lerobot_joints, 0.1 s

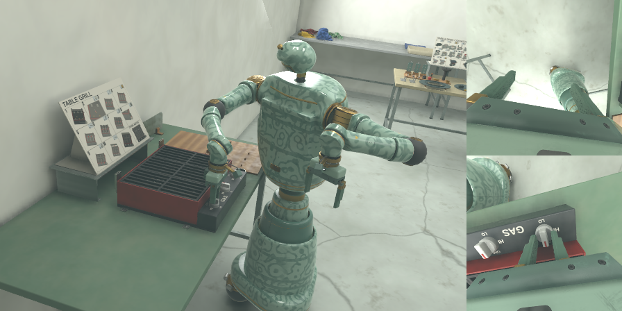R joints 91 -6 -93 54 116 -101 -28, 545 53 102, 1 -1 -100, 87 50 0, 28. L joints 111 83 -93 119 137 -121 79, 386 401 234, 1 0 -100, 1 -100 0, 110. Torso joints 306. Base. Camera 1484 1078 925, -64 -65 -42, -74 67 10
{"right_j1.pos": 90.9, "right_j2.pos": -6.1, "right_j3.pos": -93.1, "right_j4.pos": 53.8, "right_j5.pos": 116.2, "right_j6.pos": -101.4, "right_j7.pos": -28.0, "right_grip.pos": 25, "left_j1.pos": 111.4, "left_j2.pos": 82.9, "left_j3.pos": -92.9, "left_j4.pos": 119.4, "left_j5.pos": 137.4, "left_j6.pos": -120.9, "left_j7.pos": 78.7, "left_grip.pos": 100, "t1.pos": 306.5, "forward.pos": 0.0, "left.pos": 0.0, "turn_left.pos": 0.0}

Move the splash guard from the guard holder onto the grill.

{"right_j1.pos": 93.2, "right_j2.pos": -5.6, "right_j3.pos": -94.4, "right_j4.pos": 55.1, "right_j5.pos": 118.9, "right_j6.pos": -101.7, "right_j7.pos": -27.2, "right_grip.pos": 25, "left_j1.pos": 111.5, "left_j2.pos": 82.9, "left_j3.pos": -92.9, "left_j4.pos": 119.4, "left_j5.pos": 137.5, "left_j6.pos": -121.0, "left_j7.pos": 78.8, "left_grip.pos": 100, "t1.pos": 306.0, "forward.pos": 0.1, "left.pos": 0.0, "turn_left.pos": 0.0}
